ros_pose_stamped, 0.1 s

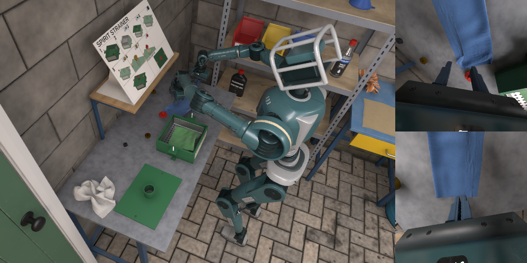R 599 -220 55, 3 13 -99, 99 11 5, 3. L 627 -16 93, 27 -8 -96, -71 65 -26, 44. Base. Camera -6 985 1228, 27 -59 -76, -86 -51 9
right_pose: {position: {x: 0.5986, y: -0.2196, z: 0.0553}, orientation: {x: -0.665, y: -0.744, z: -0.058, w: 0.030}}
right_gripper: {position: 0.0035}
left_pose: {position: {x: 0.6266, y: -0.0158, z: 0.0931}, orientation: {x: -0.407, y: 0.902, z: -0.096, w: 0.109}}
left_gripper: {position: 0.0437}
base: {forward: 0.0000, left: 0.0000, turn_left: 0.000}

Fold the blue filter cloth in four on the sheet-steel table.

right_pose: {position: {x: 0.5958, y: -0.2165, z: 0.0513}, orientation: {x: -0.668, y: -0.742, z: -0.054, w: 0.029}}
right_gripper: {position: 0.0067}
left_pose: {position: {x: 0.6300, y: -0.0159, z: 0.0950}, orientation: {x: -0.339, y: 0.928, z: -0.089, w: 0.124}}
